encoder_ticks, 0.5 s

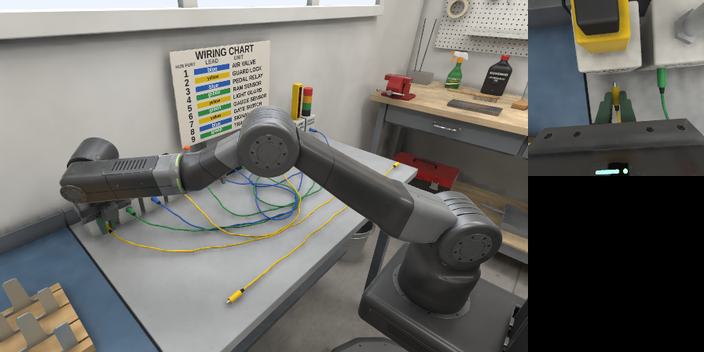R joints -43 71 26 -12 71 46, 709 466 48, 29 0 -96, 0 -100 0, 11. Torso joints 420. Base. Camera 16 627 556, 59 -63 -51, -72 -69 1
1555,2851,2344,1912,2860,2574,11,420,0,0,2048

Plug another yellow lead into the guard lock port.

1565,2885,2271,1916,2895,2556,0,420,0,0,2048
